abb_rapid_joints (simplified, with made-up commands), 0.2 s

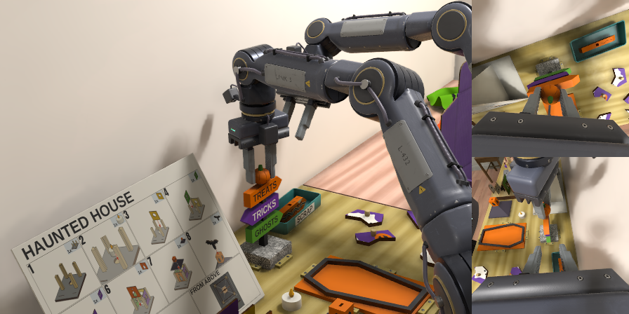R joints 7 46 1 52 21 86 81, 607 -179 227, -2 67 -74, 100 2 0, 34. L joints -44 69 -50 41 27 87 172, 593 -42 187, 0 0 -100, -39 -92 0, 35. Torso joints 504. Base. Camera -208 1091 803, 56 -74 -38, -81 -59 -5
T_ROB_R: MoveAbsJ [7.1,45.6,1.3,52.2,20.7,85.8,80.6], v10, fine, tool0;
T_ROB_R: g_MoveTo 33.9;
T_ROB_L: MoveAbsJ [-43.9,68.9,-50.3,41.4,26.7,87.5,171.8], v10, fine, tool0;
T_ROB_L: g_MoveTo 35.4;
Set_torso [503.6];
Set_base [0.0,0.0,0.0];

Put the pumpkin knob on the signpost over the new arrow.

T_ROB_L: MoveAbsJ [-43.9,69.0,-50.2,41.6,26.7,87.1,171.7], v20, fine, tool0;
T_ROB_L: g_MoveTo 27.6;
Set_base [0.0,0.2,0.0];
